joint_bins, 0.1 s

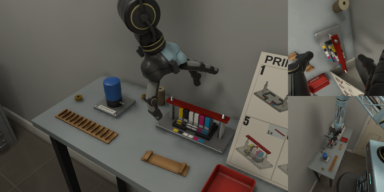R joints 40 60 2 118 6 -19 -16, 540 -387 124, 28 -24 -93, 82 -45 36, 131, tips 0 -78 176, 30 124 157, 0 76 178, -30 124 157. Torso joints 805. Camera -22 -605 536, 71 42 -56, 47 -88 -6

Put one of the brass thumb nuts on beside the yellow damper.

135 129 137 131 136 122 141 194 128 129 129 128 128 128 128 125 128 128 128 128 128
